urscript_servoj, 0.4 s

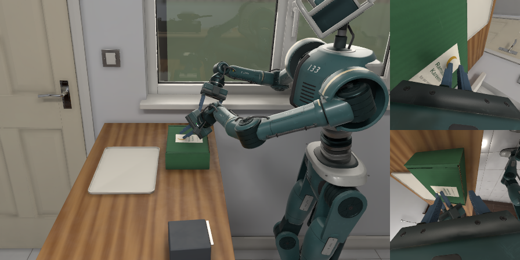R joints 4 58 2 107 -93 79 98, 430 -327 153, 29 53 -80, -94 -1 -35, 65. L joints 63 -12 -91 63 23 -52 -28, 532 -224 95, 63 -40 -66, 57 -35 75, 12. Torso joints 497. Base. Camera 507 1181 765, -1 -91 -42, -100 1 1
servoj([0.0750, 1.0086, 0.0385, 1.8755, -1.6165, 1.3826, 1.7162]) # right
rq_move(105) # right
servoj([1.1064, -0.2102, -1.5811, 1.1011, 0.4049, -0.9092, -0.4912]) # left
rq_move(226) # left
set_torso([0.497])
set_base([0.000, 0.000, 0.0000])

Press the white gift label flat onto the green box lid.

servoj([0.0760, 1.0081, 0.0375, 1.8738, -1.6165, 1.3828, 1.7154]) # right
servoj([1.1444, -0.2280, -1.5688, 1.0309, 0.4752, -0.8729, -0.5476]) # left
rq_move(224) # left
set_base([0.000, 0.000, -0.0001])
